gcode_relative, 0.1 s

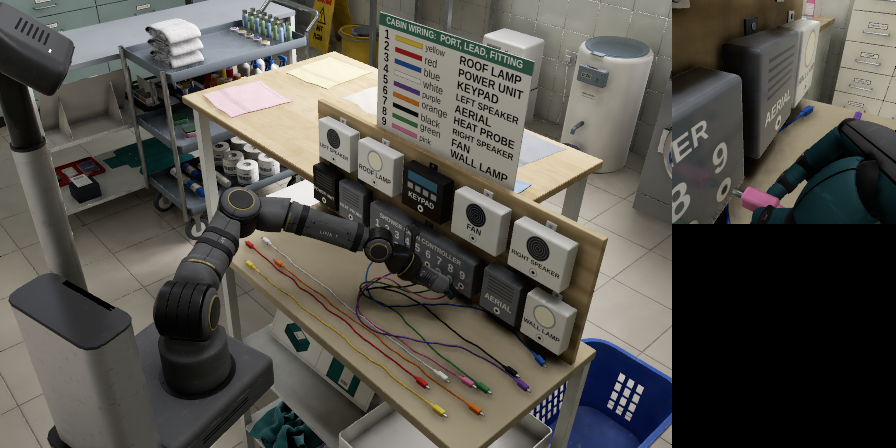R 571 -299 67, 62 -17 -77, -27 -96 0, 3, tips 14 28 105, 13 48 105, 6 38 53. Base. Camera -546 -762 1054, 68 48 -56, 57 -82 -1

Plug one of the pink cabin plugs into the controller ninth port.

G91 G1 X0.7 Y-0.1 Z-0.4 A0.0 B0.0 C0.0 S0.0
